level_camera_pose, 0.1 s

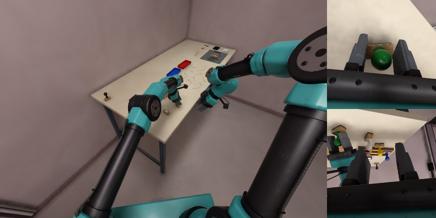R 215 522 534, -48 87 8, -15 0 -99, 43. L 118 661 719, 50 86 -2, -5 0 -100, 43. Camera 703, 0 72 70, 100 0 0
R554630383452587508485500401043 L530665430550586498495500400043

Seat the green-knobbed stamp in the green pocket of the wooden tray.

L530666430
